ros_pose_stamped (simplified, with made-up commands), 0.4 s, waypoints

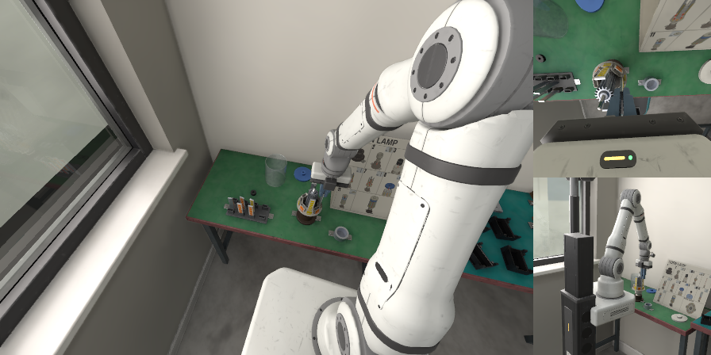R 436 113 932, 0 0 -100, 11 -99 0, 4. Base. Camera -5 173 1547, 58 18 -80, 30 -95 0
pose: {position: {x: 0.4363, y: 0.1128, z: 0.9320}, orientation: {x: 0.999, y: 0.054, z: -0.001, w: 0.001}}
gripper: {position: 0.0039}
base: {forward: 0.0000, left: 0.0000, turn_left: 0.000}

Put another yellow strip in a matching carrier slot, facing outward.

pose: {position: {x: 0.4363, y: 0.1129, z: 0.9258}, orientation: {x: 0.999, y: 0.054, z: 0.000, w: 0.001}}
gripper: {position: 0.0139}
